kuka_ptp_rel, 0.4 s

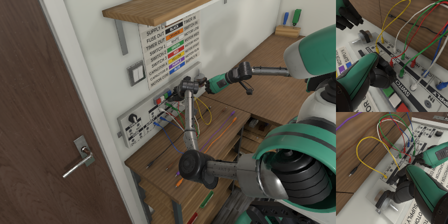R joints 38 61 -39 121 36 -55 -46, 554 -244 185, 75 -43 -51, 31 90 -31, 7, tips 15 31 124, 16 63 125, 6 43 74, -10 40 66, -21 39 60. L joints 60 9 -51 82 28 -65 -65, 648 -34 194, 82 24 -52, -3 92 39, 0, tips 15 -42 123, 18 -52 125, 7 -44 69, -10 -41 61, -21 -40 55. Torso joints 283. Base. Camera 26 596 831, 56 -54 -63, -74 -66 -9

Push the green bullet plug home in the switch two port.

R: PTP_REL {A1 -0.04, A2 0.07, A3 0.03, A4 -0.04, A5 0.07, A6 0.12, A7 -0.03}
R: GRIP(7.6)
L: PTP_REL {A1 -3.42, A2 2.70, A3 1.20, A4 4.18, A5 0.54, A6 2.15, A7 1.25}
L: GRIP(12.6)
L: SET_thumb({thumb_x -1.3, thumb_y 12.0, thumb_z 2.1})
L: SET_index({index_x -1.9, index_y -12.4, index_z 2.2})
L: SET_middle({middle_x -0.4, middle_y -0.1, middle_z 2.8})
L: SET_ring({ring_x 0.1, ring_y 0.7, ring_z 2.9})
L: SET_little({little_x -0.3, little_y -0.1, little_z 1.1})
